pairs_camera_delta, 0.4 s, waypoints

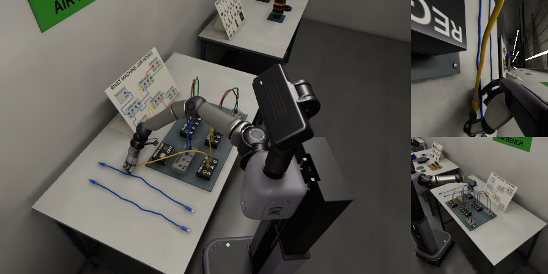R -361 141 1327, -53 54 65, -3 76 -65, 25, tips 13 13 90, 13 66 92, 5 36 62, -8 34 55. Base. Camera 1118, 4 -65 -76

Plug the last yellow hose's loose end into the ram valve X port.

position x=+0 y=+2 z=+2 rotation rx=+0.0 ry=-0.1 rz=-0.1 grip=-5 thumb thumb_x=+0 thumb_y=+3 thumb_z=+0 index index_x=+0 index_y=-5 index_z=-1 middle middle_x=+0 middle_y=+0 middle_z=+0 ring ring_x=+0 ring_y=+0 ring_z=+0
